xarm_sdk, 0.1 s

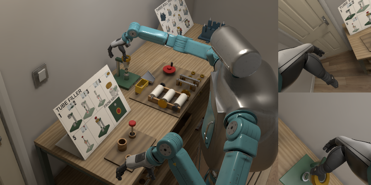R 621 -533 189, -1 1 -100, 94 -33 -1, 75, tips 23 -5 124, 21 85 125, 4 85 125. L 431 370 284, 0 0 -100, -100 0 0, 96, tips 15 12 123, 21 -106 124, 4 -106 125. Base. Camera 380 1059 1248, 5 -77 -64, -100 -8 1
right.set_servo_cartesian([621.2, -533.1, 188.7, -179.4, -0.3, 70.5])
right.set_gripper_position(663)
right.move_thumb(22.5, -4.6, 123.6)
right.move_index(21.3, 85.2, 125.4)
right.move_middle(4.3, 85.3, 125.2)
left.set_servo_cartesian([430.8, 370.4, 283.5, -180.0, -0.1, -90.0])
left.set_gripper_position(850)
left.move_thumb(15.1, 12.0, 123.1)
left.move_index(21.2, -105.6, 124.2)
left.move_middle(4.1, -106.2, 125.3)
base.move(0.0, 0.0, 0.0)

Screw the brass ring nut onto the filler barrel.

right.set_servo_cartesian([631.6, -561.5, 187.2, -179.9, 0.1, 76.0])
right.set_gripper_position(563)
right.move_thumb(16.4, 7.6, 124.6)
right.move_index(21.3, 85.6, 125.4)
right.move_middle(4.3, 85.1, 125.2)
left.set_servo_cartesian([431.1, 368.8, 284.0, -180.0, 0.0, -90.0])
base.move(0.3, -0.1, 0.0)
